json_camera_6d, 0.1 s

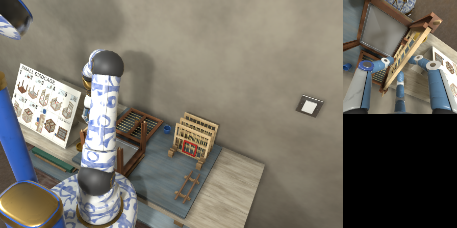R -335 28 1309, -6 77 63, -89 -33 32, 37, tips 0 -24 146, 24 15 147, -24 15 147. Base. Camera 1107, 9 -76 -64
{"arm": {"position": [-0.335, 0.028, 1.309], "rotation": [-0.455, 0.541, -0.707, -0.888, -0.332, 0.318], "gripper": 0.037, "thumb": [0.000, -0.024, 0.146], "index": [0.024, 0.015, 0.147], "middle": [-0.024, 0.015, 0.147]}, "base": [0.000, 0.000, 0.000]}

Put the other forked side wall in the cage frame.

{"arm": {"position": [-0.335, 0.027, 1.309], "rotation": [-0.455, 0.541, -0.707, -0.888, -0.332, 0.318], "gripper": 0.032, "thumb": [0.000, -0.024, 0.146], "index": [0.021, 0.013, 0.147], "middle": [-0.022, 0.013, 0.146]}, "base": [0.000, 0.000, 0.000]}
